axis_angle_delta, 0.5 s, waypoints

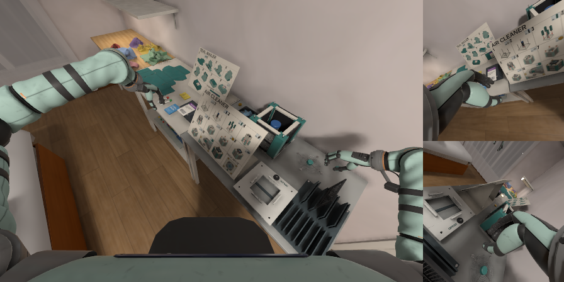R 342 -465 202, 9 8 -99, 71 70 12, 18, tips 13 24 104, 18 55 105, 3 54 105. L 536 221 330, -17 -1 -99, -93 35 15, 38, tips 13 -35 104, 17 -86 105, 3 -85 105. Base. Head 0 52. Camera 76 -1 708, 61 0 -79, 0 -100 0

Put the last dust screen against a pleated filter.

right position: -7.9 -1.7 -1.8; rotation: -0.41 0.73 0.54 1.3; gripper: 1.7; thumb: -0.1 0.0 0.0; index: 0.0 -0.1 0.0; middle: 0.0 0.1 0.0
left position: 0.0 0.0 -0.1; gripper: 3.8; thumb: 0.0 0.0 0.0; middle: 0.1 0.0 0.0
base: 0.0 0.0 0.0
head: 0.0 -0.1
